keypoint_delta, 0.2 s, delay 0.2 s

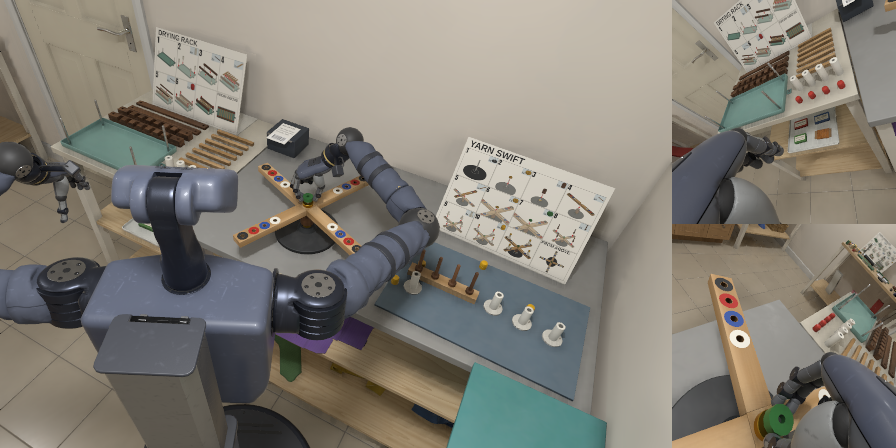R -23 870 1012, 0 100 -1, -99 0 12, 24, tips 15 27 124, 24 65 125, 6 66 124, -10 40 65, -21 39 58. L -581 767 832, 0 100 0, -1 0 -100, 96, tips 15 12 123, 21 -106 124, 4 -106 125, -13 -107 122, -28 -104 102. Base. Camera 1009, 5 69 72, 100 -7 0

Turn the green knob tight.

R500500499474499485526499516t502517495i499490497m500493498r500500496l501500496 L501499499499501500500501500 B500500500
